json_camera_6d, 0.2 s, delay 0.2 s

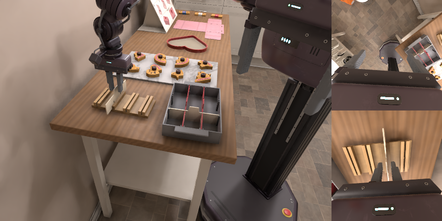R -174 -81 766, -4 78 62, -97 -19 17, 22. L 160 -40 322, -4 78 63, -53 -55 65, 110. Base. Camera 493, 4 -78 -63
{"right": {"position": [-0.174, -0.081, 0.766], "rotation": [-0.252, 0.596, -0.762, -0.967, -0.188, 0.173], "gripper": 0.022}, "left": {"position": [0.160, -0.040, 0.322], "rotation": [-0.848, 0.305, -0.434, -0.529, -0.548, 0.648], "gripper": 0.110}, "base": [0.000, 0.000, 0.000]}

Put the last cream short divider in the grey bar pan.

{"right": {"position": [-0.175, -0.069, 0.775], "rotation": [-0.252, 0.596, -0.763, -0.967, -0.188, 0.172], "gripper": 0.022}, "left": {"position": [0.160, -0.040, 0.322], "rotation": [-0.848, 0.304, -0.435, -0.529, -0.548, 0.648], "gripper": 0.110}, "base": [0.000, 0.000, 0.000]}
